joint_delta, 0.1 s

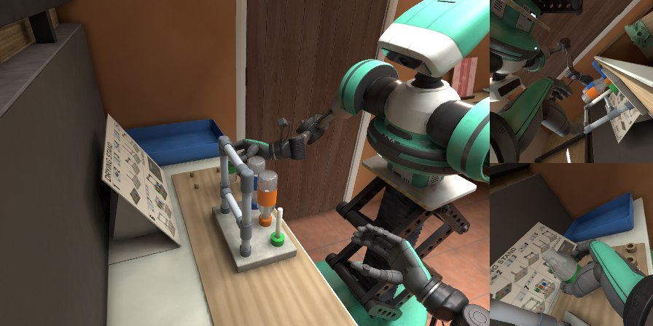R joints 19 41 -35 129 146 87 -28, 534 -244 158, 96 11 -27, 12 -99 0, 46, tips 15 14 124, 24 75 125, 6 75 126, -10 40 60, -21 40 54. L joints -22 58 10 112 155 -67 162, 396 214 135, 74 -66 13, 66 75 1, 68, tips 14 -5 124, 21 -88 125, 4 -88 125, -13 -89 122, -27 -89 109. Torso joints 226. Camera 811 553 639, -33 -79 -51, -92 38 1

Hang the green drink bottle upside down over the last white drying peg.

R575423505539507577378485t500511499i499494499m500494499r500501497l500501498 L501500498498500499499499t500500500i500501500m500501500r500500500l500498499
